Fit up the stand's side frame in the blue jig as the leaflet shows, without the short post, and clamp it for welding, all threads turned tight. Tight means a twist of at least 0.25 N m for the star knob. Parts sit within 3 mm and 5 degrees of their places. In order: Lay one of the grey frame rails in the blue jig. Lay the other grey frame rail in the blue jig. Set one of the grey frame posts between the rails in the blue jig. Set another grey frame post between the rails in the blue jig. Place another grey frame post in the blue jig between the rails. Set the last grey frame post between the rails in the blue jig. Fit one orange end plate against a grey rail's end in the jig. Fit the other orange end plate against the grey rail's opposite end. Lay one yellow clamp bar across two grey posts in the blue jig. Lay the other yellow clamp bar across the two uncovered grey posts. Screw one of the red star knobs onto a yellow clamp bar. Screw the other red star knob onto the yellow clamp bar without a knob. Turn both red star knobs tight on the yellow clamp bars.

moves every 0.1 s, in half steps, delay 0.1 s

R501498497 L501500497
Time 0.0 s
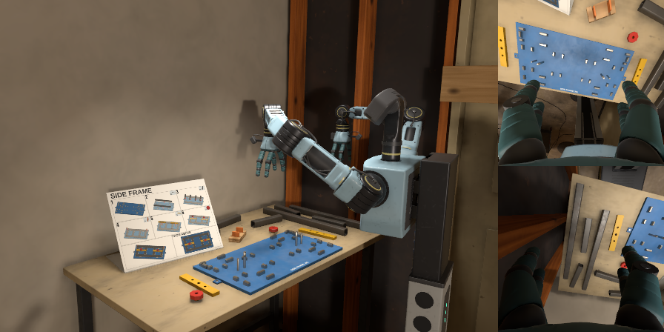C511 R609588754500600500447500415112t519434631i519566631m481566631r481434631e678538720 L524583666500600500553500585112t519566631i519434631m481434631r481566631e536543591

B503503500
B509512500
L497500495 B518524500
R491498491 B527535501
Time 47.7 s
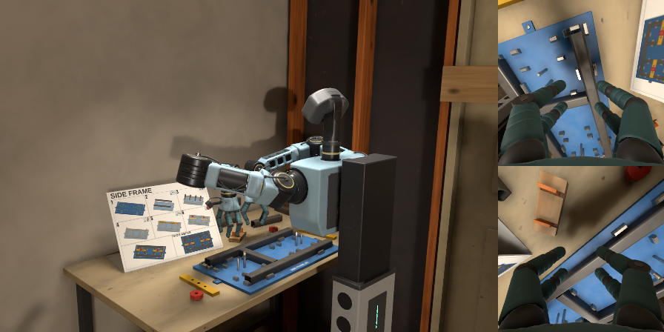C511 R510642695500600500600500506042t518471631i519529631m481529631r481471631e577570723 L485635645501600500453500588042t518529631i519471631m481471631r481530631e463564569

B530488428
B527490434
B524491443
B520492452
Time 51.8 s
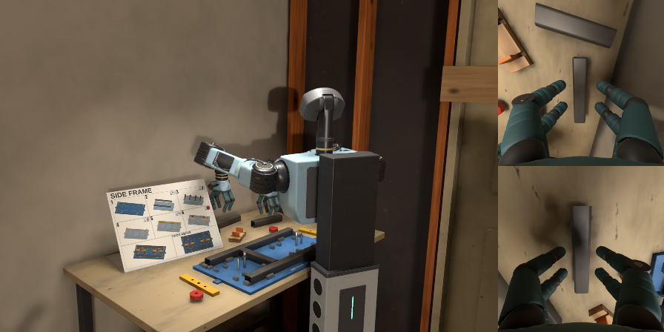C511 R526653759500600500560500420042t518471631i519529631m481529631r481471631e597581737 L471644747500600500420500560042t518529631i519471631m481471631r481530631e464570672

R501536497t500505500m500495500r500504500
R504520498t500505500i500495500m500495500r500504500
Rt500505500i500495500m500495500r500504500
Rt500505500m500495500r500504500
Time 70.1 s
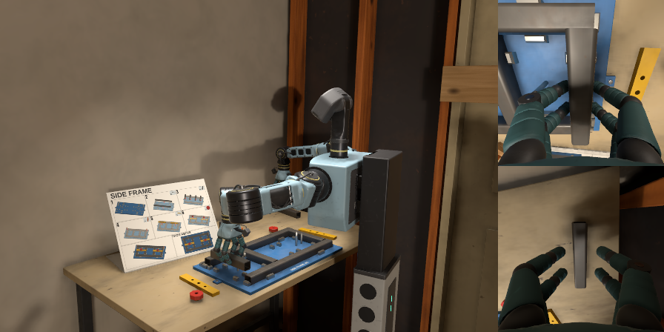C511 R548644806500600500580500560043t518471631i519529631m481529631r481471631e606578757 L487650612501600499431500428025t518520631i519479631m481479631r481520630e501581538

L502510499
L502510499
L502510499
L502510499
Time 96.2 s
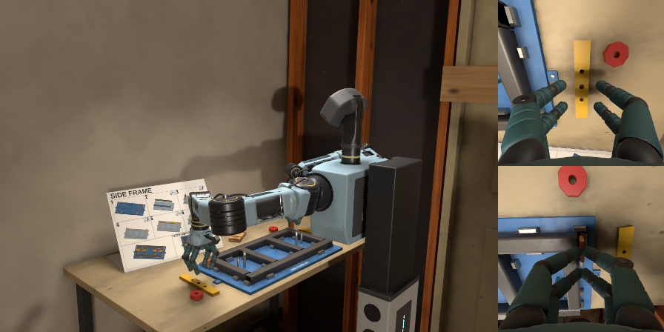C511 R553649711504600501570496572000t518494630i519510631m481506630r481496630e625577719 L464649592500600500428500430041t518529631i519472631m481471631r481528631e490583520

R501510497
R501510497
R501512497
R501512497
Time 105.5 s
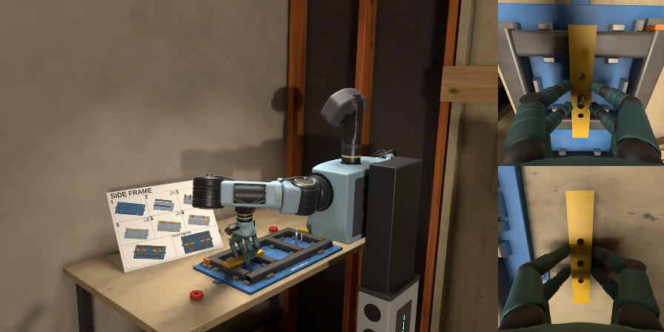C511 R580664721500600500561500579030t518477631i519523631m481523631r481476631e651583714 L499653625500600500427500569023t518520630i519481631m481480631r481520631e475577555

Rt500499500i500494500m500499500r500499500
Rt500509497i500485495m500485495r500513496
Rt500519492i500472487m500472487r500527488
Rt500527488i500464479m500463479r500538480
R501496497 L502502499t500482494i500529486m500529486r500472487
R500482496500498500500t500524489i500465480 Lt500494499i500511497m500511497r500490497
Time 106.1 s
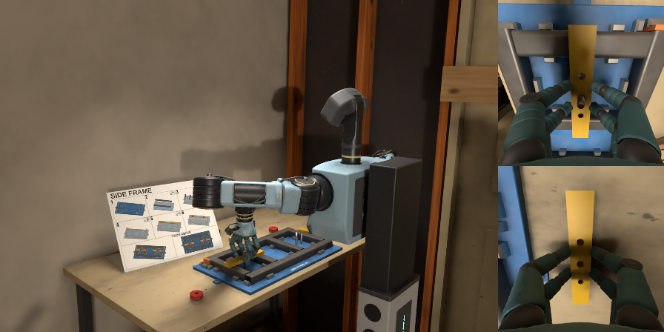C511 R580664721500600500561500579024t518479630i519520631m481519631r481479631e651583714 L499653625500600500427500569023t518520630i519481631m481480631r481520631e475577555

R497466495500494500500 L502500499t500501500i500499500m500499500r500501500
R487446484501478502500 L501498497t500503500i500497500m500497500r500503500
R475432471500458500500 L501496497t500505500i500495500m500495500r500505500
R462424452500436500500 L501486497t500506500i500494500m500494500r500505500
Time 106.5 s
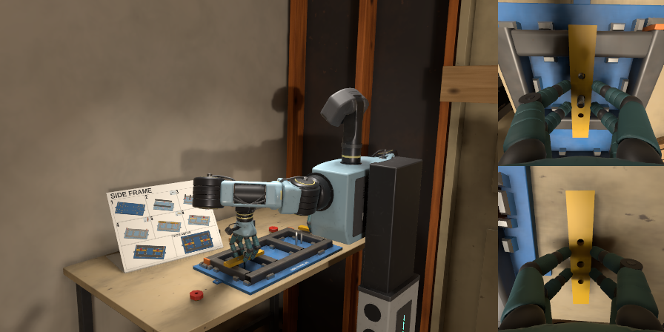C511 R579660721500600500557500582023t518480630i519519631m481519631r481480631e652582714 L499653625500600500427500569028t518522631i519478631m481478631r481522631e475577555

R452424437500422500500 L499476494t500504500
R446432427500414500500 L485470481500498500500t500501500m500497500
R444442419500412500500e433470519 L468472463500494500500i500499500m500499500
R443456413500412500500e425468518 L448478442500492500500
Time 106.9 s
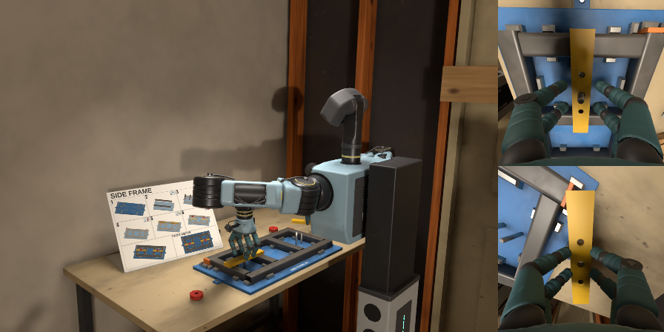C511 R571648711500600500517500599023t518480630i519519631m481519631r481480631e646579716 L499650624500600501427500568038t518527631i519473631m481473631r481527631e475577553

R444468405500412500500 L434484422500490500500
R443482404500416500500 L428492410498490501500
R445494405500420500500 L427496405498492501500t500501500
R453504414498432501500 L430500402498492501500
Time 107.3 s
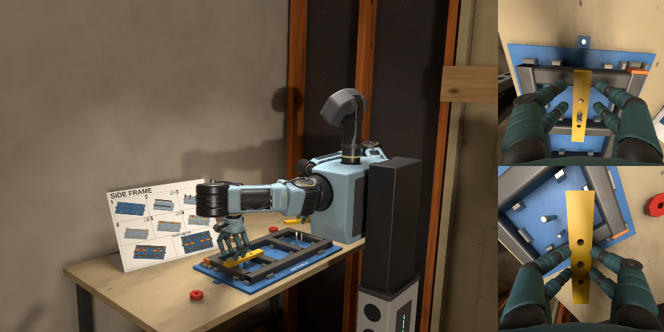C511 R561642695500600501463499593023t518480630i519519631m481519631r481480631e632574719 L488647612501600501423500564038t518527631i519473631m481473631r481527631e480579536

R461510428498444501500 L435504399498490501500
R472510449498460501500 L441508396499488503500
R483508466498474501500 L443510397499486503500
R492502482498486501500 L447512399498484501500e564528442
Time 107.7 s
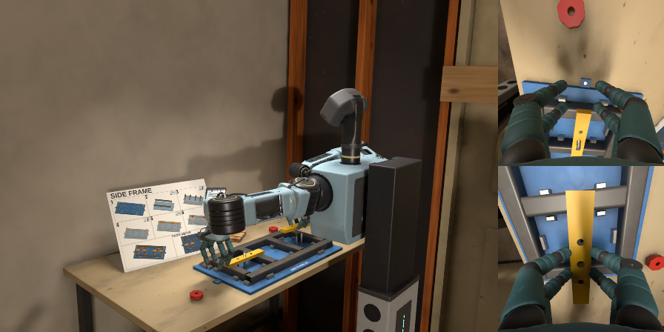C511 R553643683500600501434500575023t518480630i519519631m481519631r481480631e618574719 L477647597501600501420500560039t518528631i519473631m481473631r481527631e491584519

L452512403498482501500
R502498499 L458510418498482501500
L465508432498482501500
L473504451498486501500
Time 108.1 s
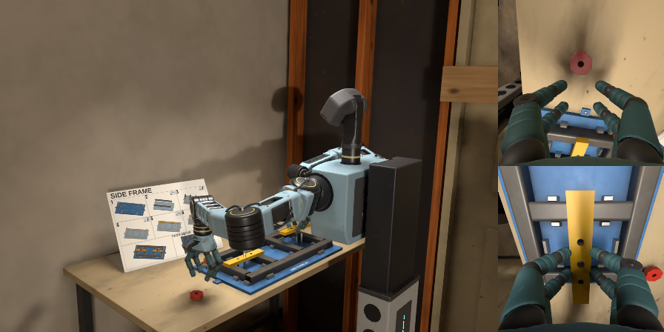C511 R551644680500600500427500569023t518480630i519519631m481519631r481480631e616574719 L466650577500600501414500551039t518528631i519473631m481473631r481527631e502588509

L484504467498490501500
L493502483
hold
hold
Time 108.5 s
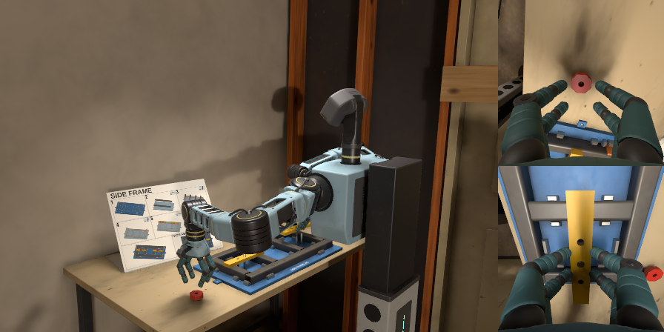C511 R552644680500600500427500569023t518480630i519519631m481519631r481480631e616574719 L463650571500600501411500545039t518528631i519473631m481473631r481527631e506589507

hold
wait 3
L503496501
hold
hold
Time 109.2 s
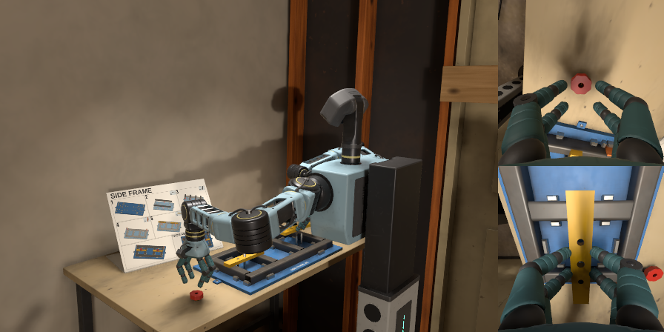C511 R552644680500600500428500569023t518480630i519519631m481519631r481480631e616574719 L462650570500600500411500545039t518528631i519473631m481473631r481527631e506589507

hold
R502496499502500499500
R504500498
R504504500504498498500
R504508500
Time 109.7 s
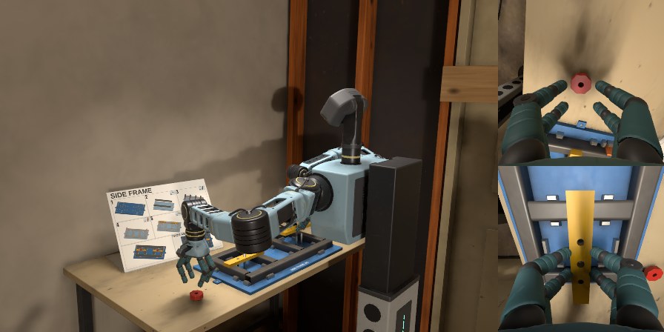C511 R552644680501600501428500569023t518480630i519519631m481519631r481480631e615574719 L462650571500600500411500545039t518528631i519473631m481473631r481527631e506589507

R503508501e492496498 L504500500
R502508499
R502508499
R502508499
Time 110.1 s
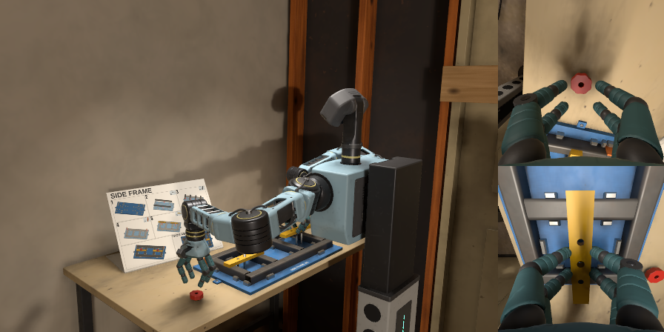C511 R552646680501600502427500568023t518480630i519519631m481519631r481480631e614574719 L462650571500600500411500545039t518528631i519473631m481473631r481527631e506589507

R504510500
R504510500
R503508501
R502508499
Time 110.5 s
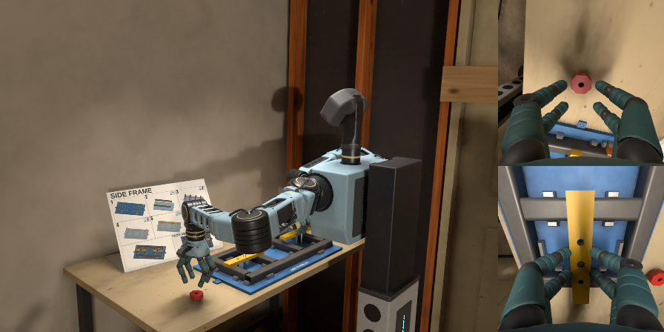C511 R552649680501600502427500568023t518480630i519519631m481519631r481480631e614575719 L463650571500600500411500545039t518528631i519473631m481473631r481527631e506589507

R502508499 L502498499
R502508499
R502508499
R502508499
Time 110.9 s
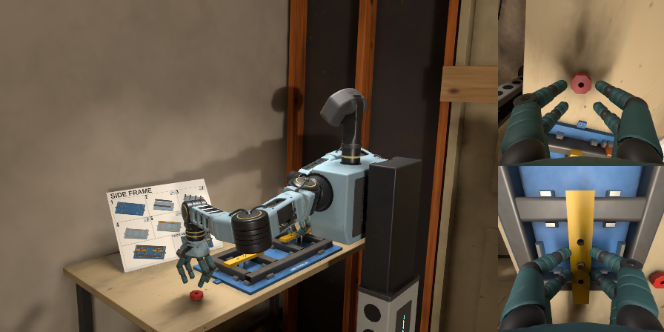C511 R552651680501600502427500568023t518480630i519519631m481519631r481480631e614576719 L462650571500600500411500545039t518528631i519473631m481473631r481527631e506589507

R504508500
R504508500
R504508500
R502504499
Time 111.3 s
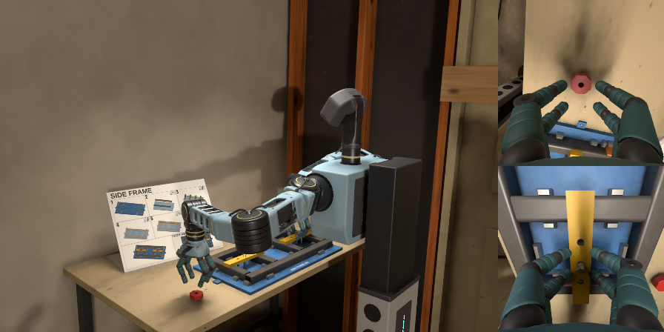C511 R552653680501600502427500568023t518480630i519519631m481519631r481480631e613577719 L462650571500600500411500545039t518528631i519473631m481473631r481527631e506589507

R502500499
Rt500523491r500536480
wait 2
L503514501498502501500
L503532501498504501500
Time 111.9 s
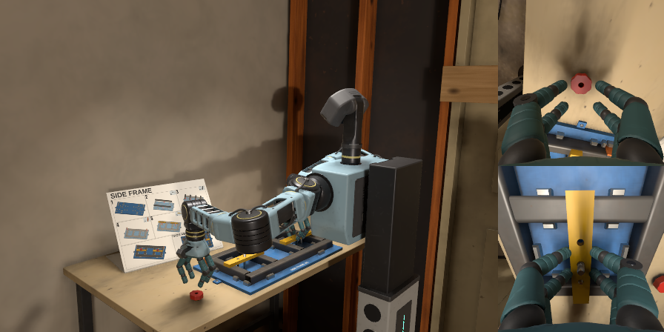C511 R552654680501600501427500568023t518480630i519519631m481519631r481480631e613577719 L462651571500600500411500545039t518528631i519473631m481473631r481527631e506589507

L504550498500506500500
L504556498t500495500i500506500m500506500r500495500
L504548498
L503534501m500506500r500495500
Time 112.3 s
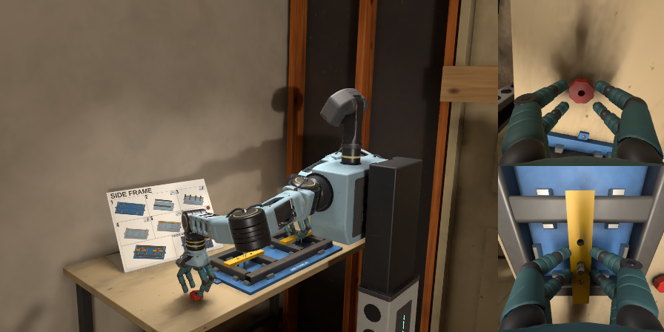C511 R552654680501600501427500568023t518480630i519519631m481519631r481480631e613577719 L463659570500600500412500547034t518526631i519475631m481475631r481525631e504588508

L503518501t500495500i500506500m500506500r500495500
Li500506500m500503500r500495500
Lt501500500i500501500r500499500
Lt500491497i500515494m500515494r500486495
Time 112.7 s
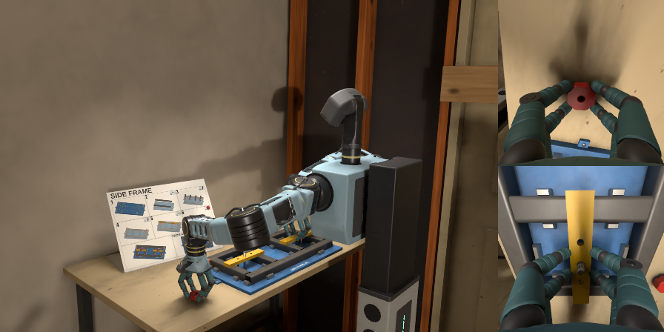C511 R552654680501600501427500568023t518480630i519519631m481519631r481480631e613577719 L463663571500600500412500547026t519522631i519480632m481479632r481521631e503588509

Lt500482492i500528486m500529486r500472487
Lt499475489i500536479m500537479r500463479
Lt500477490
R503502501t500518493i500472486m500472486r500528486 L503496501m500534481
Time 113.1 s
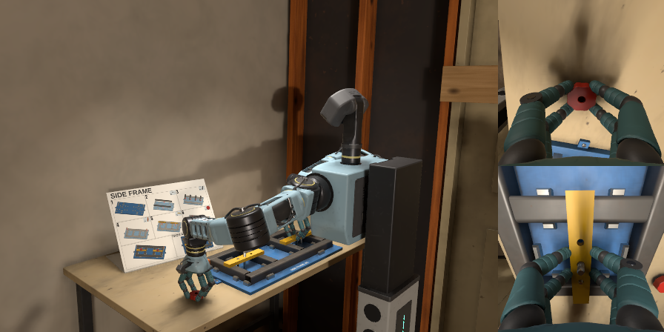C511 R552654680501600501427500568023t518480630i519519631m481519631r481480631e613577719 L463663570500600500412500547020t519519630i519482630m481483630r481519630e503588509

Rt500506499i500490497m500490497r500510497 L504486503t499479491
R503500501t500499500i500501500m500501500r500499500 L508474507498498501500
R503498501t500497500i500503500m500503500r500497500 L521468525498490501500e496504502
R503496501t500495500i500504500m500504500r500495500 L535468547500478500500
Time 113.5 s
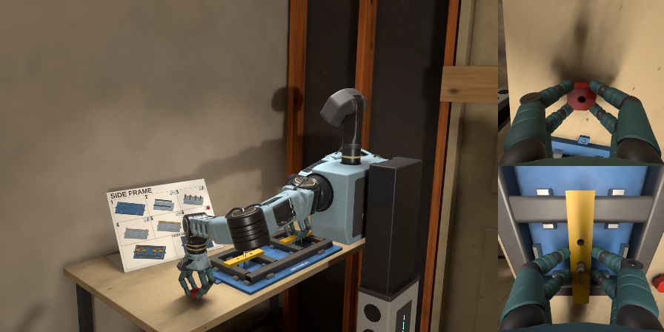C511 R552653680501600501427500568027t518478631i519521631m481521631r481478631e613577719 L463660571500600500411500547020t519518630i519482630m481483630r481519630e503588509

R503486501 L550464571500466500500
R501470502t500498500i500504500m500504500 L561460583500454500500
R499452510t500499500 L567456589500446500500
R493438524500502500500t500499500r500499500 L565452590502440499500
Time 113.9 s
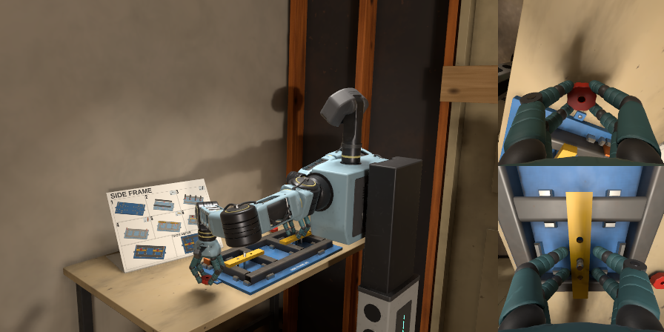C511 R551650680501600502427500568034t518474631i519525631m481525631r481474631e614576719 L472654584499600499403500526020t519518630i519482630m481483630r481519630e499587512

R481440556 L566454591502436499500
R467454585500504500500t500498500i500501500m500501500r500499500 L566456591502436499500
R457476605i500501500m500501500 L566462596502442499500
R454496612498502501500e493500499 L566468596502450499500e441456601
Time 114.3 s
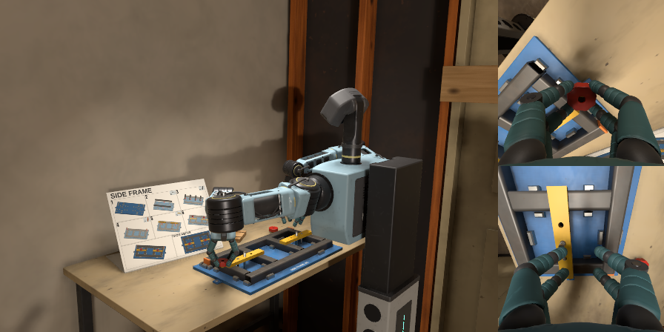C511 R547641691501600501428500569037t518473631i519527631m481527631r481473631e616573719 L483646600499600499401499487020t519518630i519482630m481483630r481519630e488582523

R454514612499502503500 L566476596502460499500
R453528610 L562482589502468499500
R457536605501502502500 L556490577502478499500
R458538598501502502500 L546494564502486499500
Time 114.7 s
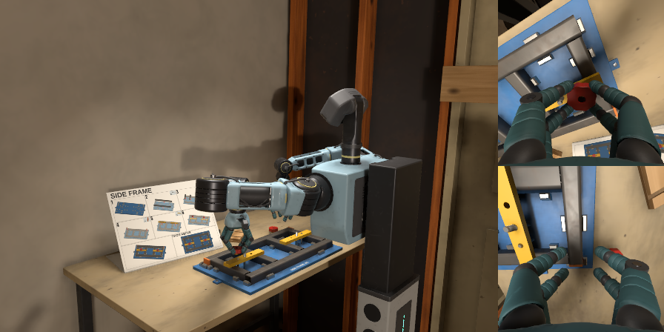C511 R538643711501600500429501570039t518472631i519527631m481527631r481473631e614574719 L494642616499600499407499464020t519518630i519482630m481483630r481519630e479575541

R464534584 L534498545502492499500
R471528568503502501500 L524498530
R480520547503502501500 L515498515502498499500
R487512530
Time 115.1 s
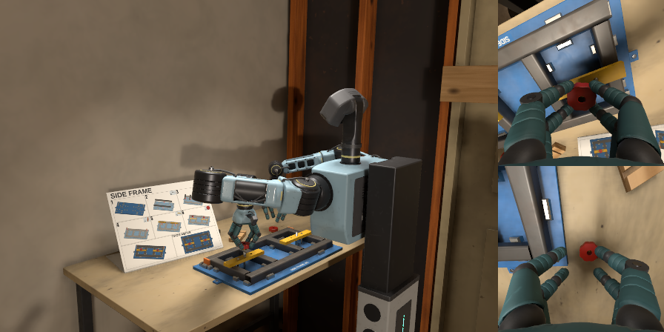C511 R532649726501600499430501571039t518472631i519527631m481527631r481473631e607578718 L500642625499600499409499459020t519518630i519482630m481483630r481519630e476572553

R494506515
R498502505
hold
hold
hold
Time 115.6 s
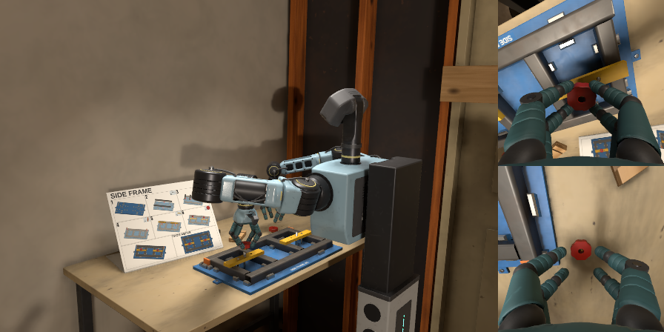C511 R531650729500600500430500571039t518472631i519527631m481527631r481473631e605580717 L500642625499600500409499459020t519518630i519482630m481483630r481519630e475572554

hold
L499500498
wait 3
Li501534481m501533481r501465480
Li501534481m501533481r501465480
Li501534481m501533481r501465480
Li501534481m501533481r501465480
Li501534481m501533481r501465480
Li501534481m501533481r501465480
L502504499i501534481m502533481r501465480
L504508498499500498500i502534481m502533481r502465480
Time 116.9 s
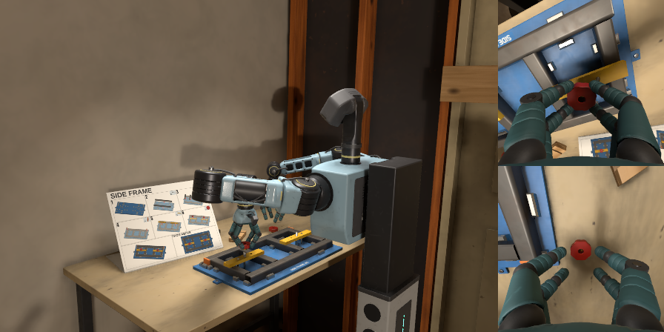C511 R531650729500600500430500571039t518472631i519527631m481527631r481473631e605580717 L500642625499600500409499459020t519518630i519483630m481483630r481519630e475572554

L504510498i502534481m502533481r502465480
L504512498i502534481m502533481r502465480
L502512499i502534481m502533481r502465480
L502512499i502534481m502533481r502465480
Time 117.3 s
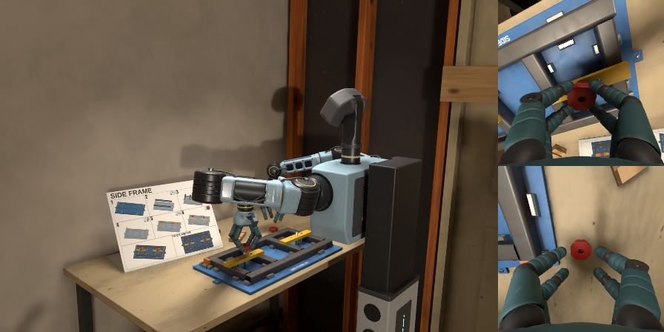C511 R531650729500600500430500571039t518472631i519527631m481527631r481473631e605580717 L500644625500600499409500459020t519518630i519483630m481483630r481519630e475573555

L502512499i502534481m502533481r502465480
L501514497i502534481m502533481r502465480
L501512497i502534481m502533481r502465480
L502512499i502534481m502533481r502465480
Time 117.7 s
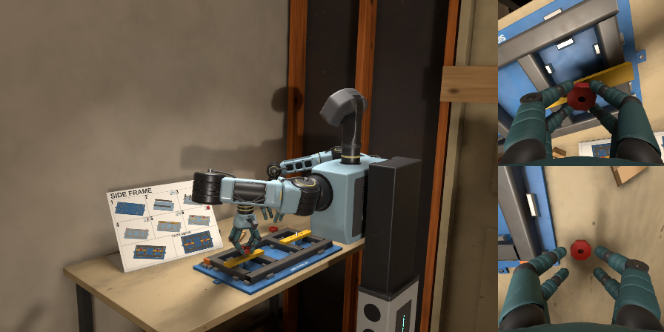C511 R530650729500600500430500571039t518472631i519527631m481527631r481473631e605580717 L500647625500600499409500459020t519518630i519483630m481483630r481519630e475574555

Li502534481m502533481r502465480
Li502534481m502533481r502465480
Li502534480m502533481r502465480
Li502534480m502533481r502465480
Li502534481m502533481r502465480
R502500499 Li502534481m502533481r502465480
R502514499 Li502534481m502533481r502465480
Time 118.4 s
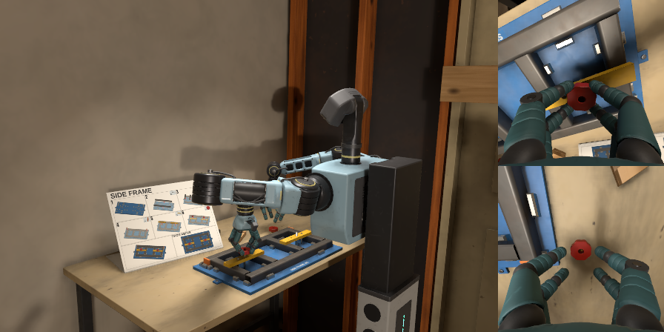C511 R531650729500600500430500571039t518472631i519527631m481527631r481473631e605580717 L500648625500600500409500459020t519518630i519483630m481483630r481519630e475574555

R503530501 Li502534480m502533481r502465480
R503548501 Li502534481m502533481r502465480
R504558500499500503500t500504500i500495500m500495500r500504500 Li502534481m502533481r502465480
R502552499 Li502534481m502533481r502465480
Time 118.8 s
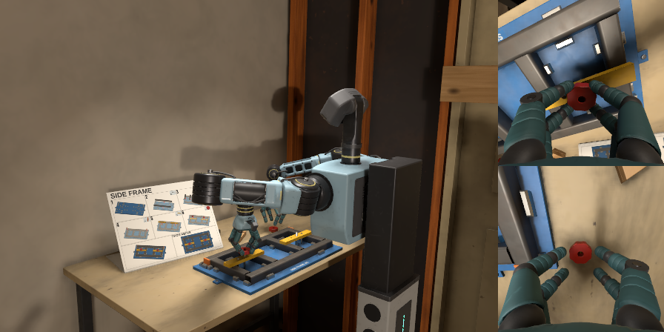C511 R531655729501600500430500571039t518472631i519527631m481527631r481473631e604582717 L500648625500600500409500459020t519518630i519483630m481483630r481519630e475574555

R504538498t500504500i500495500m500495500r500505500 Li502534480m502533481r502465480
R502520499t500504500i500495500m500495500r500504500 Li502534481m502533482r502465480
Rt500504500i500495500m500495500r500504500 Lt498480491i502534481m502533481r502465480
Rt500504500i500501500m500495500r500499500 Li502534481m502533481r502465480
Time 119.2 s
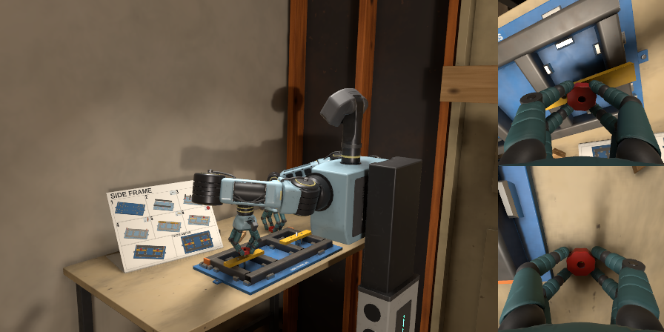C511 R531663729499600500430500572029t518477631i519522631m481522631r481477631e604585717 L500648625500600500409500459020t519518630i519483630m481483630r481519630e475574555

R501500497t500502499i500494498m500494498r500505498 Li502534481m502533481r502465480
Rt500511496i500479492m500480492r500520493 Li502534481m502533481r502465480
Rt500520491i500466483m500468483r500533484 Li502534481m502533481r502465480
Rt500523490i500465481m500465480r500536481 Li502534481m503533481r502465480
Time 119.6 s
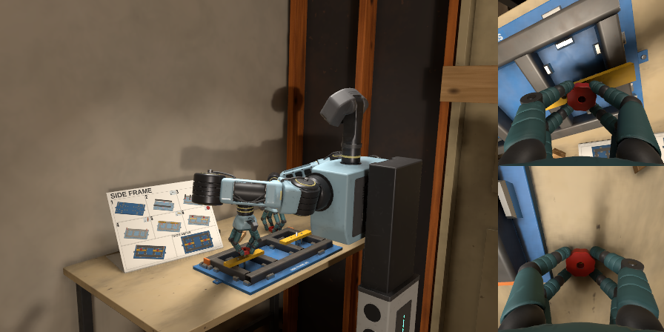C511 R531663729499600500430500571026t518479631i519521631m481519631r481478631e604585717 L500648625500600500409500459020t519519630i519483630m481483630r481519630e475574555

R502496499m500467481 Li503534480m503533481r502465479
R502484499 Li503534480m503533481r502465479
R504470498 Li503534481m503533481r502465480
R509454484500496500500 Li503534481m503533481r503465480
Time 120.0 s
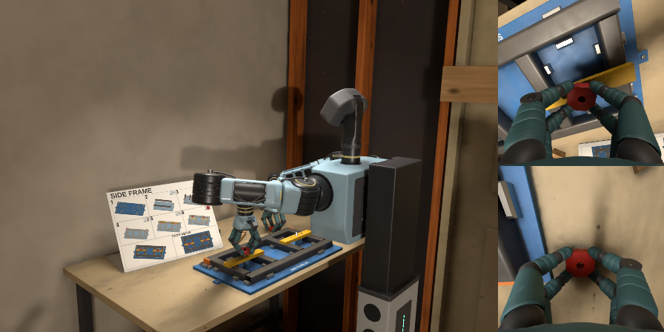C511 R531662729499600500430500571021t519481629i519518630m481517630r481481630e604585717 L500648625500600500409500459020t519519630i519483630m481483630r481519630e475574555

R515442465500492500500e521464505 Li503534481m503533481r503465480
R525438438500484500500 Li503534480m503533481r503465479
R533438418500476500500 Li503534480m503533481r503465479
R540446403499470498500 Li503534480m503533481r503465479
